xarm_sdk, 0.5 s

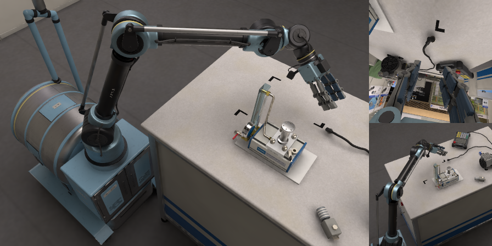R 984 499 136, 79 -6 -61, 7 100 0, 51. Camera 1052 -384 899, -40 48 -78, 77 64 0
arm.set_servo_cartesian([984.5, 498.7, 136.5, -179.7, 52.1, 176.1])
arm.set_gripper_position(358)

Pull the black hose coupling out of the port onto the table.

finish()
